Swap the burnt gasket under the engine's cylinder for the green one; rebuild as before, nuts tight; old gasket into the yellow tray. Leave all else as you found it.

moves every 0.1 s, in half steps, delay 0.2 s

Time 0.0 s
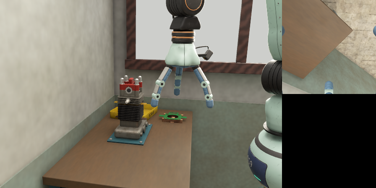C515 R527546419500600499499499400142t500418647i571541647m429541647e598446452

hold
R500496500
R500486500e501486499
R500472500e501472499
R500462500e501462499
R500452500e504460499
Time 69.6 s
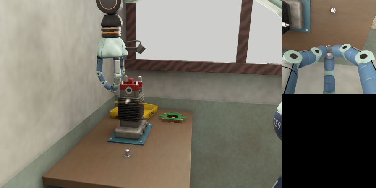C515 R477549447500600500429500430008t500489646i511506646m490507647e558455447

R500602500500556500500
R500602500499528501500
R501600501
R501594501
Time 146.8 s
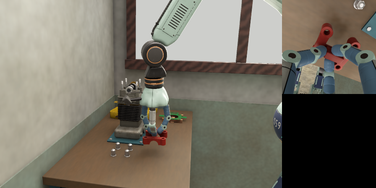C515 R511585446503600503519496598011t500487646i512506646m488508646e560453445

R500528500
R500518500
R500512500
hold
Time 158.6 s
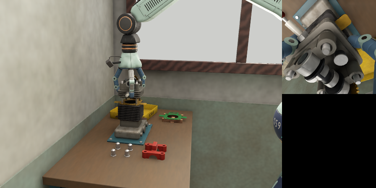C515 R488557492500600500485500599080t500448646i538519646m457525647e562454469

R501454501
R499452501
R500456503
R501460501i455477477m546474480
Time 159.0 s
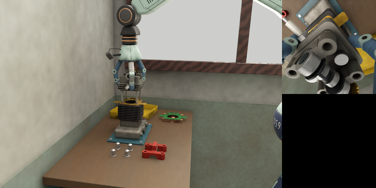C515 R488549492500600500484500599082t500447646i539519647m457526647e564451468

R501462501
R501468501
R500472500
R499476499
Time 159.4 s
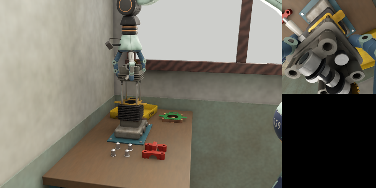C515 R488541493500600500484500599083t500447646i540519647m456527647e566448468

R499484499
R500494500
hold
hold
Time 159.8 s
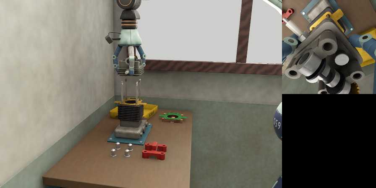C515 R488538493500600500484500599083t500447646i540520647m456527647e566447467

R498496486
R495496470
R491496460
R490496453i454476476m547474480
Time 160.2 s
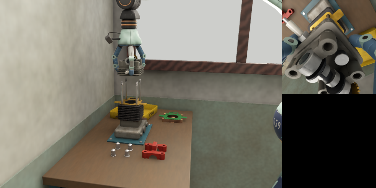C515 R488538491500600500484501599083t500447646i540520647m456527647e566447466

R488496444
R484496437500502500500
R483496427
R482498420
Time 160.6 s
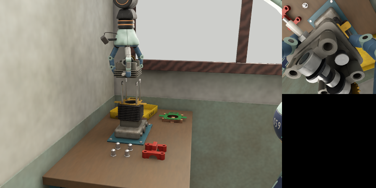C515 R485538479500600500484500599083t500447646i540520647m457527647e565447461

R479498417
R479496414
R479496414
R481498413500502500500
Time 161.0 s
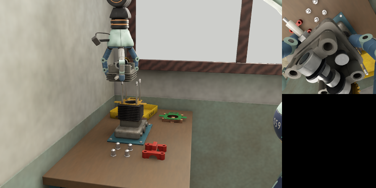C515 R481538462501600500485500599083t500447646i540520647m457527647e562449452

R481504415
R479512417
R480528421
R483542430500500500500
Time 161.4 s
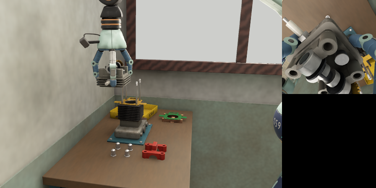C515 R476539442501600500486500599083t500447646i540520647m457527647e559454443

R486556443
R490568456i454477475m547475480
R495578470
R497582484
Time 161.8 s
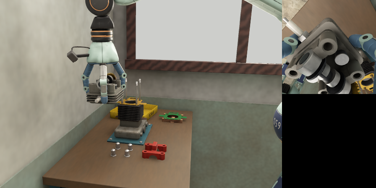C515 R473550428501600500486500599083t500447646i540520647m457527647e554464437

R499584493
R500584497
R501578499
R503576500
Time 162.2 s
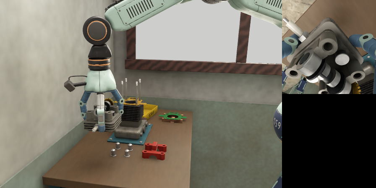C515 R472570424501600500486500599083t500447646i540520647m457528647e550475435

R501568501
R500562500
R500550500
R500542500
